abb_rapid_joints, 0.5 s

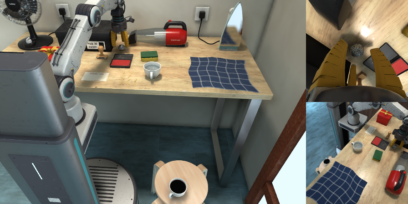R joints 15 52 49 76 -160, 605 -148 924, 5 -1 -100, -57 -82 -2, 67. Torso joints 404. Camera -616 -419 1521, 76 5 -65, 7 -100 0
MoveAbsJ [15.2,51.6,49.0,76.4,-160.3], vmax, fine, tool0;
g_MoveTo 67.4;
Set_torso [404.2];

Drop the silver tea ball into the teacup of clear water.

MoveAbsJ [15.1,52.7,52.9,71.4,-160.2], vmax, fine, tool0;
g_MoveTo 66.6;
